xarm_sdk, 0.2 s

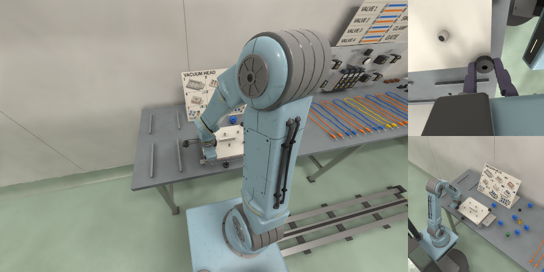R 376 78 78, 0 0 -100, -100 -9 0, 29. Base. Camera 17 168 625, 65 -14 -75, -21 -98 0
arm.set_servo_cartesian([376.3, 78.0, 78.4, 180.0, -0.2, -84.6])
arm.set_gripper_position(338)
base.move(0.0, 0.0, 0.0)

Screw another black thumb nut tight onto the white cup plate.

arm.set_servo_cartesian([375.2, 73.0, 77.4, 180.0, 0.3, -111.1])
arm.set_gripper_position(246)
